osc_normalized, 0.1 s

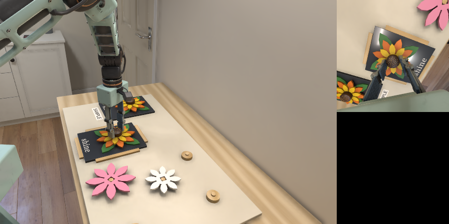R 255 473 64, 1 0 -100, -48 -88 -1, 42. Base. Camera 420 -256 574, 3 86 -50, 100 0 6

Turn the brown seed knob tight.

[0.000, 0.000, 0.000, -0.004, 0.005, -0.325, 0.47, 0.000, 0.000, 0.000]
